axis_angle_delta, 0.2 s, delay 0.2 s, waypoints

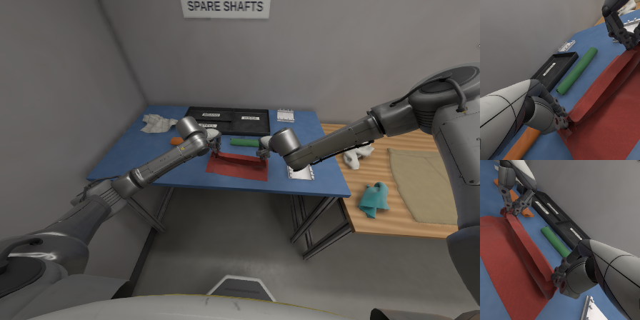R 650 -57 80, 5 -1 -100, 95 32 5, 0, tips 18 47 131, 26 52 135, 5 49 135, -12 51 131. L 689 174 72, 5 0 -100, -92 39 -5, 0, tips 17 -42 135, 25 -55 136, 8 -54 135, -11 -52 132. Base. Head 5 48. Camera 135 8 630, 66 6 -75, 9 -100 0

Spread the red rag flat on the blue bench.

right position: -1.9 0.1 -2.3; rotation: 0.05 -0.61 0.79 1.5; thumb: 0.3 2.8 -1.6; index: -0.8 -2.2 -1.2; middle: -0.1 -1.0 -0.7
left position: -1.5 0.2 -2.0; rotation: 0.29 0.90 -0.31 0.1; gripper: 0.0; thumb: 0.6 -4.4 -2.4; index: -0.6 2.3 -1.2; middle: -0.2 1.1 -0.6; ring: 0.0 -0.1 0.0
base: 0.0 0.0 0.0
